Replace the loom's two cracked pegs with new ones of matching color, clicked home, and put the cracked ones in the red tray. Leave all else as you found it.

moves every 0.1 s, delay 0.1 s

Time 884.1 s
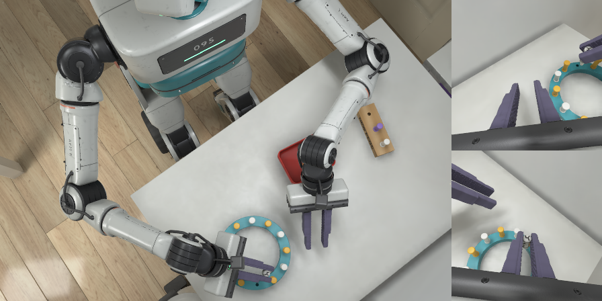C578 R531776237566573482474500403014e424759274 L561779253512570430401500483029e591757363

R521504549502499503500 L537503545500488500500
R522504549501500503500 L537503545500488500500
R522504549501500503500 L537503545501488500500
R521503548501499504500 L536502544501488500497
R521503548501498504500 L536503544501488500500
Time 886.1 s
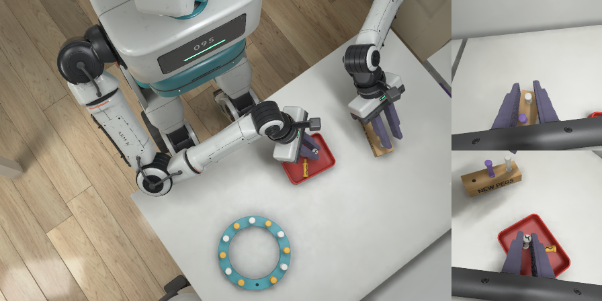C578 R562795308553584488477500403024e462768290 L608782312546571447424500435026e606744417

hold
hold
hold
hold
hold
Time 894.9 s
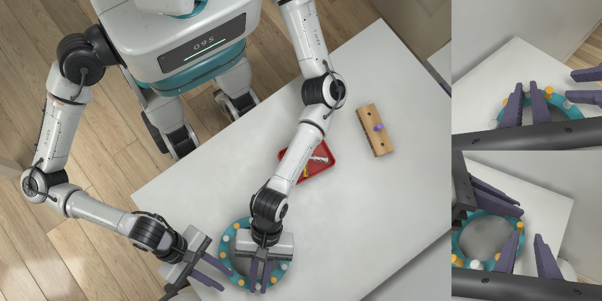C578 R503787227560569459443501418029e397763284 L522791222493570429400499508014e560754336

L500513500
L500520501
L500526501
L501524501
hold
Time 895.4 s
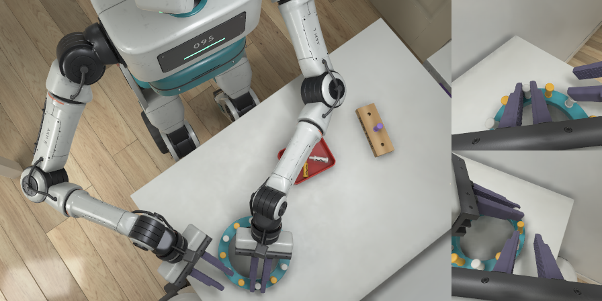C578 R503787227560569459443500418029e397763284 L522793221493567426400499509014e561756337

hold
L501516501
L500509501
L500503500
L500499499
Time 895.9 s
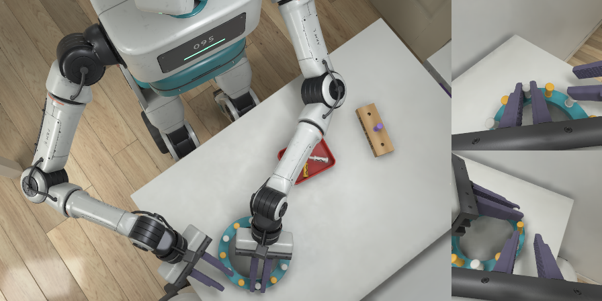C578 R503787227560569459443501418029e397763284 L522793222493569428400499509014e560755336

L500498499
hold
hold
L500498499500500500512
hold
hold
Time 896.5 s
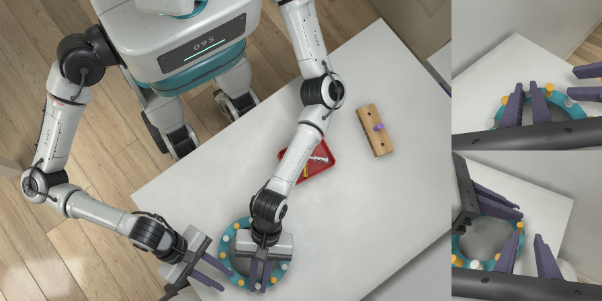C578 R503787227560569459443501418029e397763284 L522793222493571430400499508014e560754336

hold
hold
hold
R498510501 L500499499
R498506501 L500493499
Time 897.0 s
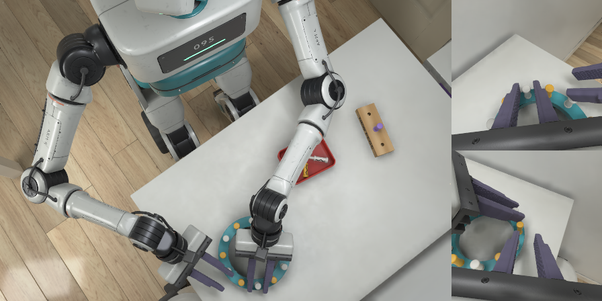C578 R503787227560569459443501418029e397763284 L522792221493570429400499508026e560754336

R497495501501500503503 L500483500
R495481501 L501471501
R487470502500500500511 L503464509500500500507
R473471506500500500500 L506467523
R463475508500500500521 L509473534500500500515
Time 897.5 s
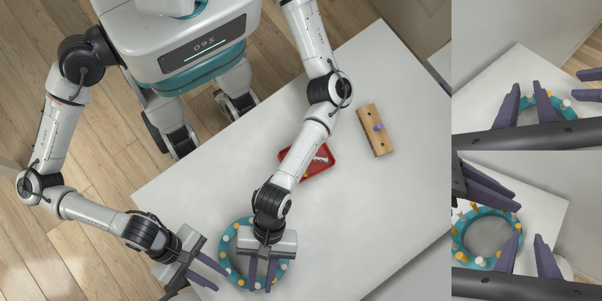C578 R496777228558571460443500418040e393757283 L523777226493570429400499508026e566749336

R459480509 L511480542
R461483509500500500507 L512486545500500500509
R465485507 L513488546
R472489505500500501503 L512488544501500501507
R482493504 L511489541
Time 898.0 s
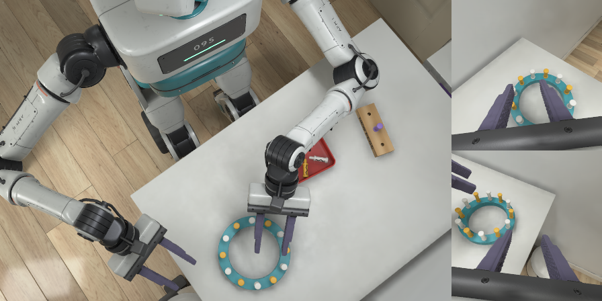C578 R476767232558570459443500418060e374745292 L530767250493570429400499508057e582751348

R491496502 L508491532501500500500
L506495521
L503498511
L501500504
L500501501500500500503
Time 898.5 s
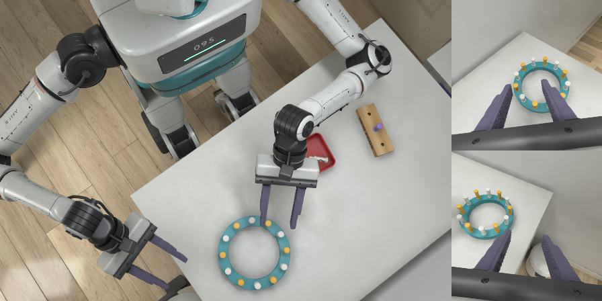C578 R474766233558571459443500418060e371742293 L532764260493570429400499508057e587751353

hold
hold
L500500500
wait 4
R499500500
L499499501
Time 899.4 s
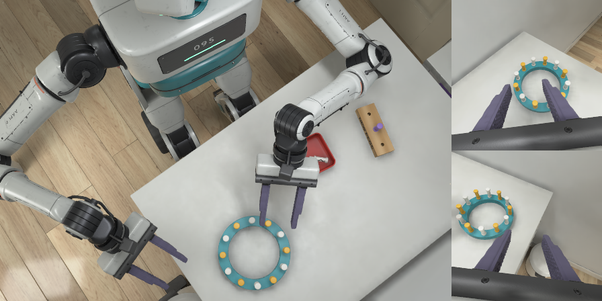C578 R474766233558571459443500418060e371742293 L532765260493570429400499508060e587751353

hold
L500500500
hold
hold
hold
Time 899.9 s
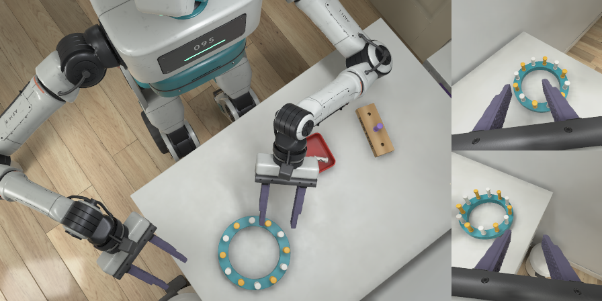C578 R474766233558571459443500418060e371742293 L532764260493570429400499508060e587751353

hold
hold
hold
hold
hold
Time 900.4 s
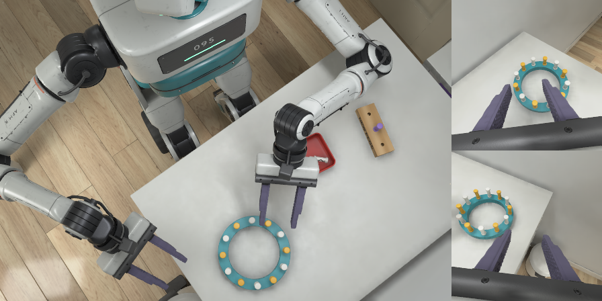C578 R474766233558571459443500418060e371742293 L532764260493570429400499508060e587751353

done
